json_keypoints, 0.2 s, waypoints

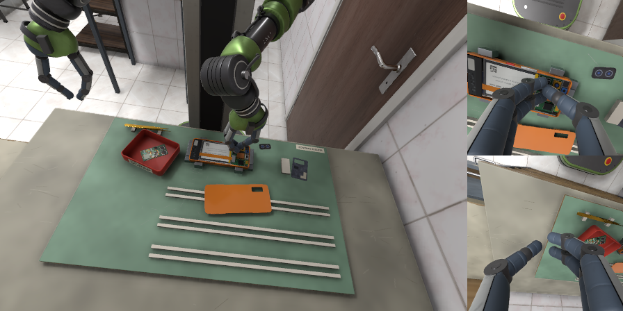R 383 -301 980, 24 8 -97, -32 95 0, 8, tips 0 -13 145, 12 12 147, -12 12 147. L 417 112 892, -1 -7 -100, -14 99 -7, 0, tips 0 4 144, 12 -5 146, -12 -3 146. Base. Camera 797 59 1388, -57 7 -82, -6 99 13
{"right": {"points": [354.0, -311.4, 1096.2, 387.8, -314.6, 980.2, 379.0, -288.2, 980.3], "thumb": [0.0, -12.9, 145.4], "index": [11.5, 12.0, 146.7], "middle": [-11.5, 12.1, 146.6]}, "left": {"points": [418.0, 120.5, 1011.4, 415.2, 122.0, 891.0, 418.0, 102.2, 892.4], "thumb": [0.0, 4.3, 144.5], "index": [11.5, -5.4, 146.3], "middle": [-11.5, -2.9, 145.7]}, "base": [0.0, 0.0, 0.000]}

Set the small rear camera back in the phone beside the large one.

{"right": {"points": [354.0, -311.6, 1096.1, 387.8, -314.7, 980.2, 379.0, -288.3, 980.2], "thumb": [0.0, -13.2, 145.3], "index": [11.5, 12.4, 147.0], "middle": [-11.5, 12.4, 146.5]}, "left": {"points": [418.1, 120.5, 1008.0, 415.4, 122.0, 887.6, 418.1, 102.3, 889.0], "thumb": [0.0, -3.7, 140.8], "index": [11.5, 1.8, 142.9], "middle": [-11.5, 2.4, 143.6]}}
